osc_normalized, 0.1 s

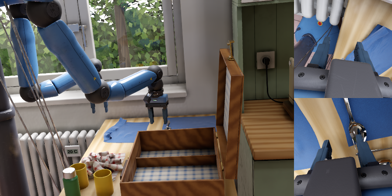R 542 -56 63, 1 1 -100, 72 -69 0, 54. L 359 219 89, -1 0 -100, 88 -47 0, 53. Base. Camera -185 -1514 659, 41 87 -28, 89 -45 -10

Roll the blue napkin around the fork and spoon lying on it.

[-0.081, -0.015, -0.001, -0.001, -0.003, -0.099, -0.14, 0.061, -0.039, -0.017, 0.001, 0.001, 0.061, -0.15, 0.000, 0.000, 0.000]
